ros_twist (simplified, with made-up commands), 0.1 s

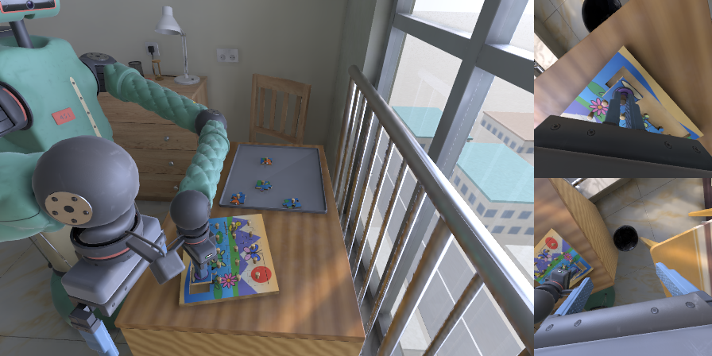R 827 -596 324, 0 0 -100, 0 -100 0, 110. L 767 -337 62, 0 0 -100, -83 55 0, 10. Base. Camera 1052 -780 702, -21 80 -56, 96 26 2

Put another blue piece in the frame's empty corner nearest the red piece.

right_twist: {linear: {x: 0.000, y: 0.003, z: 0.002}, angular: {x: 0.00, y: 0.00, z: 0.00}}
right_gripper: {position: 0.110}
left_twist: {linear: {x: -0.001, y: -0.015, z: -0.009}, angular: {x: 0.01, y: -0.01, z: 0.04}}
left_gripper: {position: 0.000}
cmd_vel: {linear: {x: 0.000, y: 0.000}, angular: {z: 0.00}}
